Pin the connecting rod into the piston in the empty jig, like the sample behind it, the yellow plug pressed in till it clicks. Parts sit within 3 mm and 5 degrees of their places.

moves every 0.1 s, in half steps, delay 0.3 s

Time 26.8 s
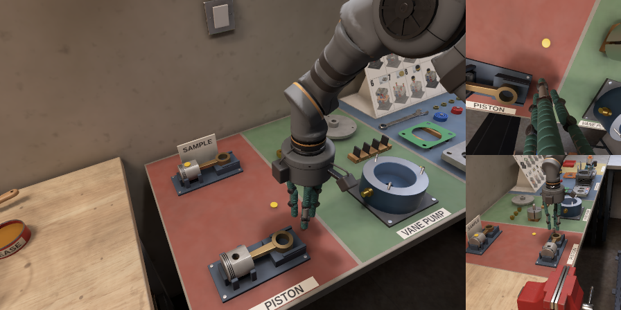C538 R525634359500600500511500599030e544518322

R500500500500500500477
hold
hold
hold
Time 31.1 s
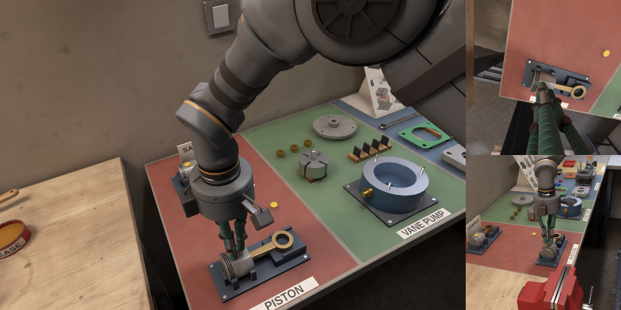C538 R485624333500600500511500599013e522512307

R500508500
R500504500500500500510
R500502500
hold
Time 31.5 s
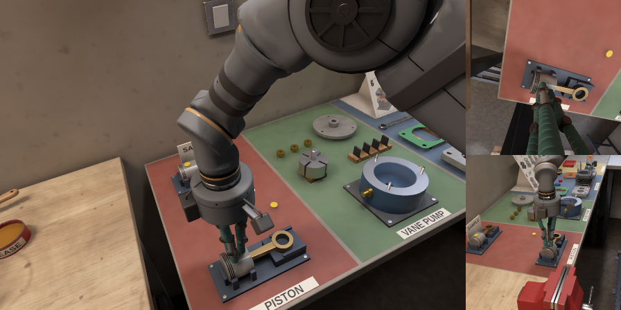C538 R485626333500600500511500599013e522513307

hold
hold
hold
R506492509
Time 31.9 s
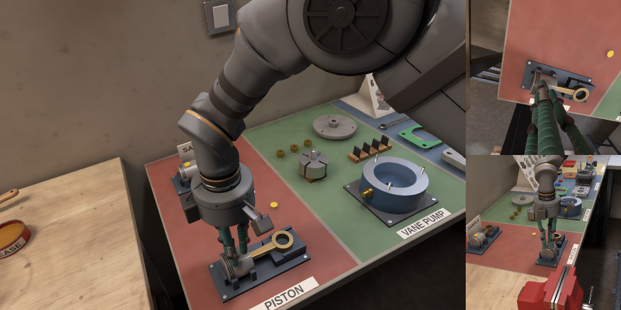C538 R485627333500600500511500599023e521513308

R514484525500500500510
R527484550
R539490575
R550504591
R556518602e527532560
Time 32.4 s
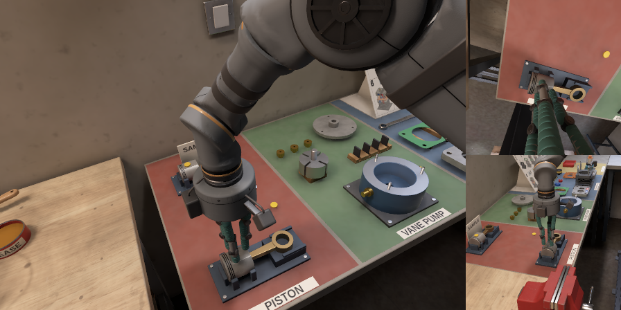C538 R487625336500600500511500599025e523512309

R557528605e526542564
R556534602e524548566
R550542591e519550563
R540548577
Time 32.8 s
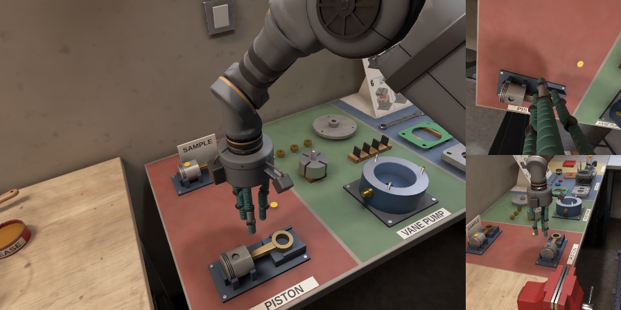C538 R497625355500600499511501599033e528516320

R525542550
R513532527
R504516511
hold
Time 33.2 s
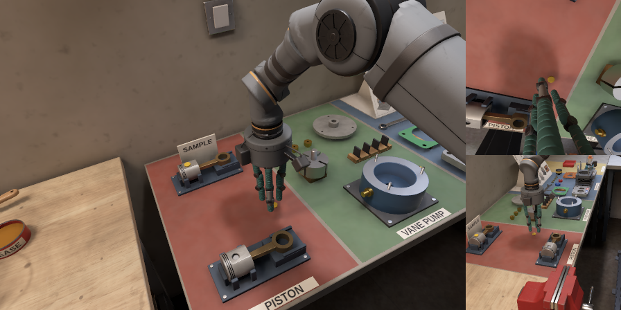C538 R508635375500600499511501599033e533527334

hold
hold
R500504500
R500510500
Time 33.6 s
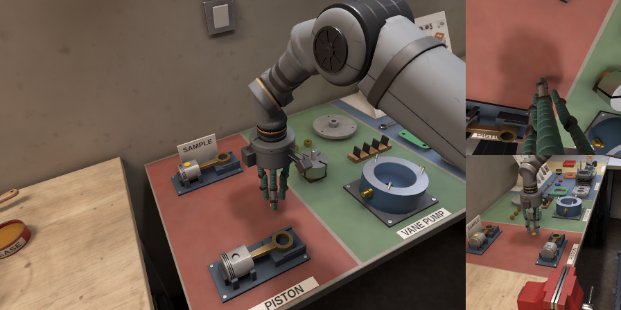C538 R510639379500600500511500599033e533530337

R500514500
R498514500
R498512500
R500508500
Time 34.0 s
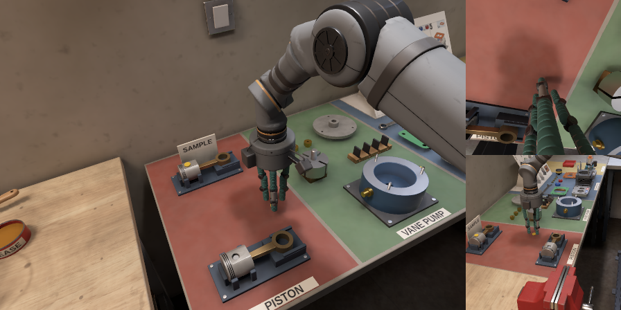C538 R510640379500600500511500599033e533531337

hold
hold
R500500500500498500478
hold
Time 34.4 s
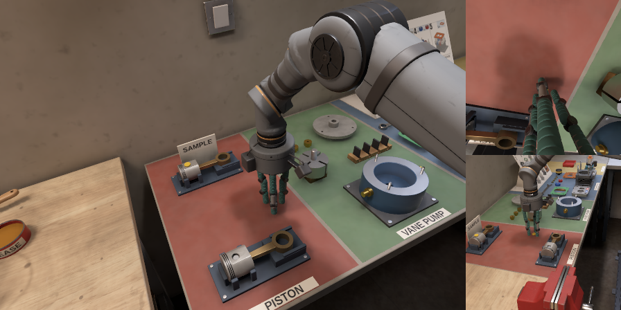C538 R510642379500600500511500599033e533533338

hold
hold
hold
hold
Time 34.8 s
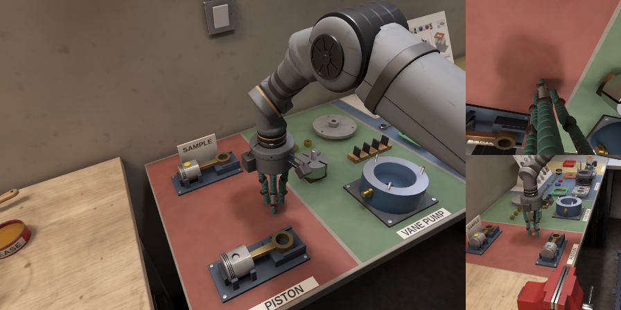C538 R510643379500600500510500600025e533533338

R500500500500500500492
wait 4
R496488491
R488474477
R476460453
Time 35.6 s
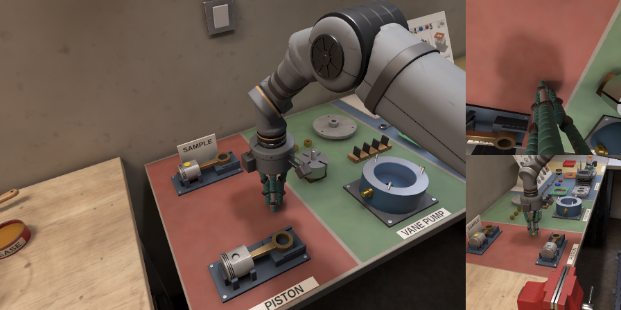C538 R510643379500600500510500600018e533533338

R462450432
R451448413
R447452402
R445456396e476458432
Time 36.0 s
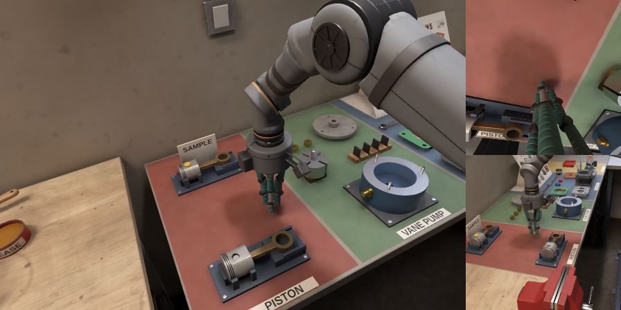C538 R507637373500600500510500600018e532527333

R446460398e480466433
R451474405498502500500
R457492416
R468506441
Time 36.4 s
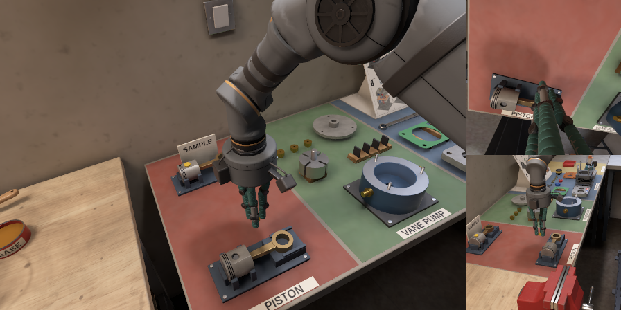C538 R496626353500600501510499600018e527516318

R482512468
R492508486
R497504495
hold
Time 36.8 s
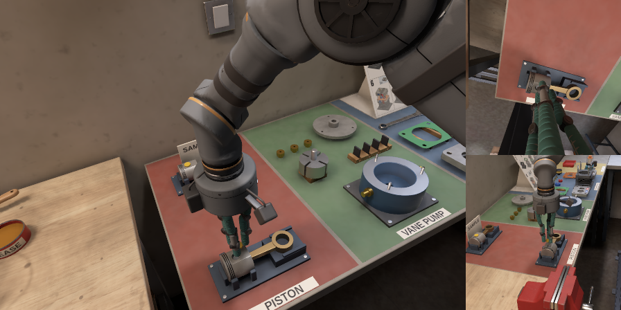C538 R487624335500600501511499599018e523512307

hold
R500502502
R500506502
R500508500
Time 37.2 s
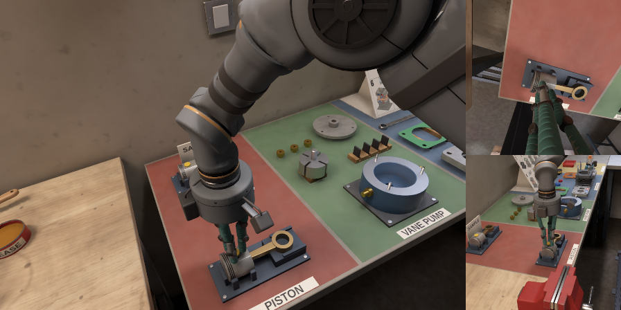C538 R485625333500600500511500599018e522512307

R500508500
R500506500
R500504500500500500510
R500502500500500500507
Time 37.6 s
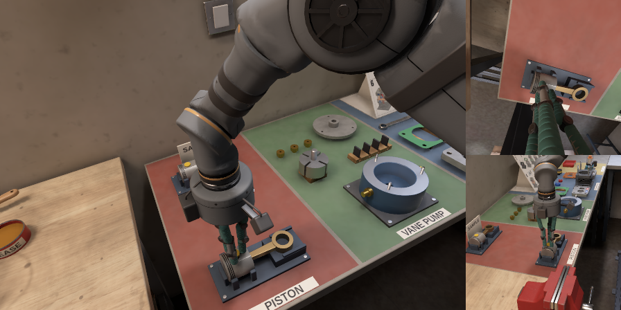C538 R485626333500600500511500599018e522513307

hold
hold
hold
hold
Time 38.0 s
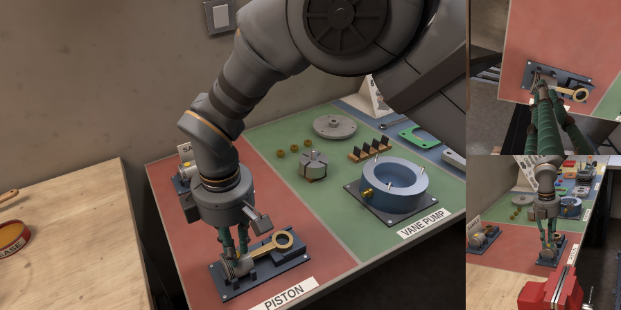C538 R485627333500600500511500599028e521513307

hold
hold
hold
R500496500
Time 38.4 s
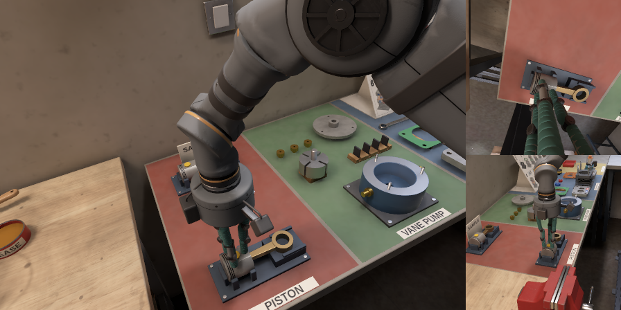C538 R485627333500600500511500599025e521513307

R500490500500500500481
hold
hold
hold
hold
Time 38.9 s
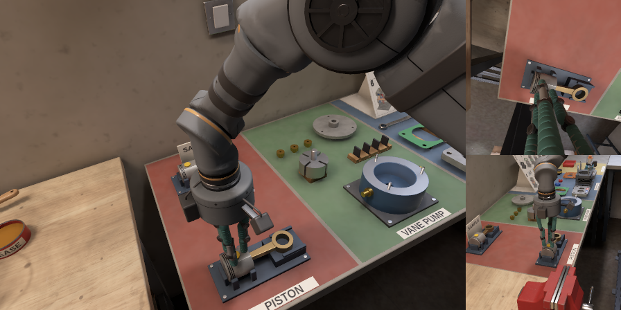C538 R485625333500600500511500599022e522513307

hold
hold
R500504500
R500510500
R500514500
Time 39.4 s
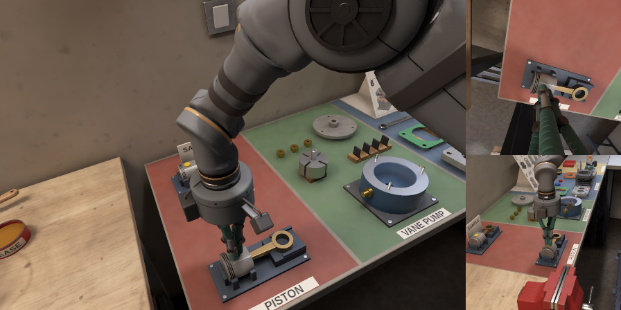C538 R485626333500600500511500599003e522513307

R500514500
R500518500
R500522500498500500500
hold
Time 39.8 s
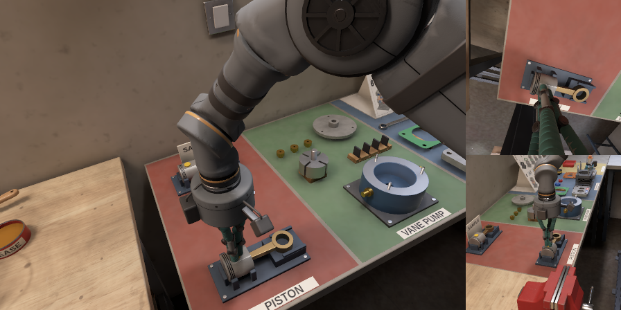C538 R485627333500600500511500599002e521514308

hold
R500516500
R500508500
R500490502
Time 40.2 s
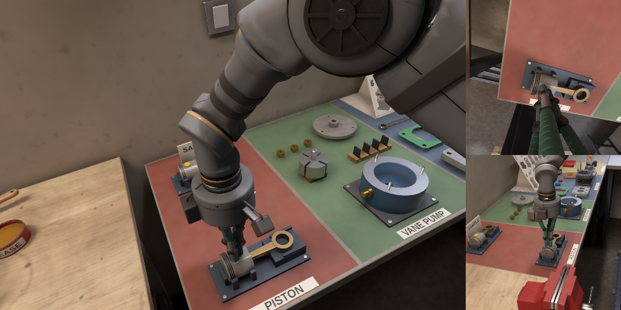C538 R485627333499600500511500599002e521514308

R499468506500500500540
R496442511500500500540
R493428517500500500540
R490428520500500500540
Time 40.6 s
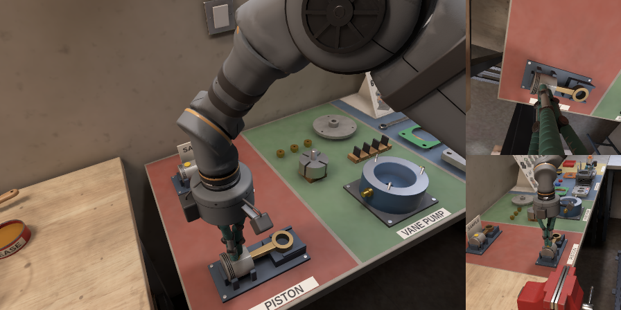C538 R485625333500600499511501599003e521513308

R492436521500500500540e513482498
R493452513500500500540
R497472507500500500535
R497488504
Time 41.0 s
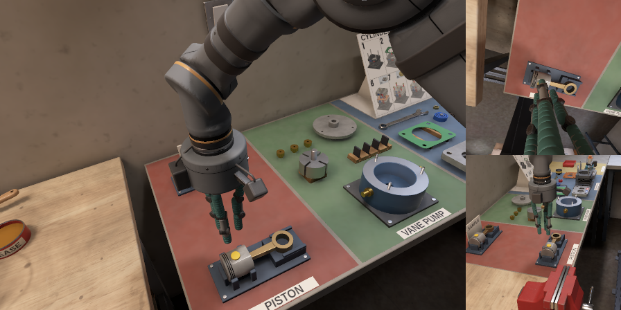C538 R484610337499600500511500599030e524506307

hold
R500500500
hold
hold
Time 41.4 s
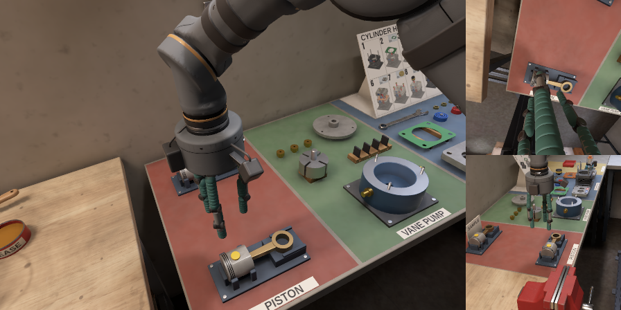C538 R483605339499600500511500599066e526504307

hold
hold
hold
hold
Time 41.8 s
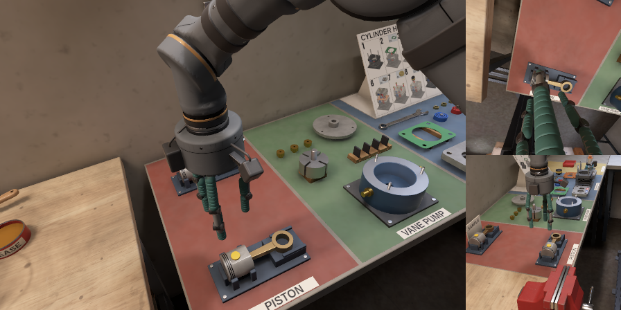C538 R483605339499600500511500599070e526504307

hold
hold
hold
hold
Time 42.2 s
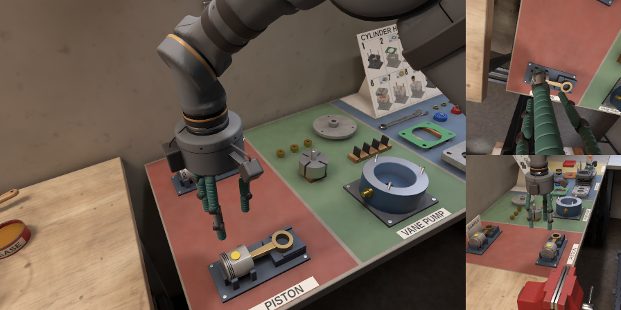C538 R483605339499600500511500599070e526504307

hold
hold
hold
hold
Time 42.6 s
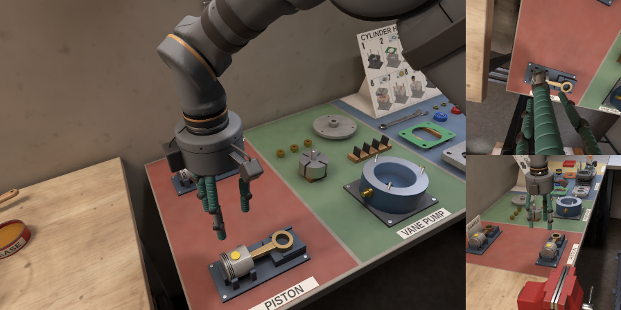C538 R483605339499600500511500599070e526504307

done
